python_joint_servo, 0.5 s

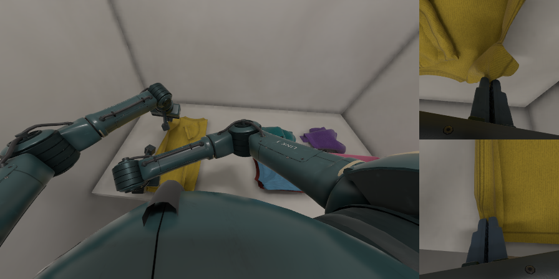R joints 63 -7 -95 91 38 -86 114, 374 151 830, 41 12 -91, -19 -96 -21, 2. L joints 72 11 -81 66 48 -72 40, 634 43 879, 46 1 -89, 27 95 15, 3. Torso joints 398. Base. Head -14 50. Camera 104 -19 1322, 62 -16 -77, -24 -97 0
right.servo_j([1.096, -0.118, -1.658, 1.594, 0.664, -1.507, 1.986])
right.gripper.move(0.002)
left.servo_j([1.256, 0.197, -1.408, 1.150, 0.841, -1.263, 0.697])
left.gripper.move(0.003)
torso.move(0.398)
base.move(0.000, 0.000, 0.000)
head.move(-0.245, 0.873)

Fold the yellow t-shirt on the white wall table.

right.servo_j([1.060, -0.043, -1.664, 1.694, 0.594, -1.497, 2.083])
left.servo_j([1.251, 0.124, -1.471, 1.128, 0.830, -1.223, 0.642])
left.gripper.move(0.002)
torso.move(0.399)
